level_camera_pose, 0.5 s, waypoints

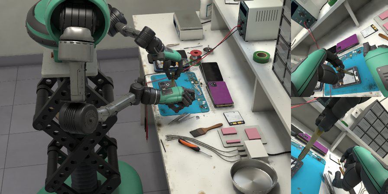R 150 1073 1443, 61 79 8, 78 -62 11, 16, tips 17 25 106, 17 68 107, 6 44 74, -10 41 66, -21 39 60. L 94 994 1535, 1 100 6, -92 4 -38, 5, tips 15 -38 124, 24 -57 125, 6 -58 125, -10 -43 56, -22 -42 51. Base. Camera 1888, -1 58 81, 100 1 0
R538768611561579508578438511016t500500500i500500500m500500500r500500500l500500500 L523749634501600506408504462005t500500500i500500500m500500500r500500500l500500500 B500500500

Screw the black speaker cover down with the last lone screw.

Rt500499501 L523749635501600507408504462000t501493498i499504499m500504498
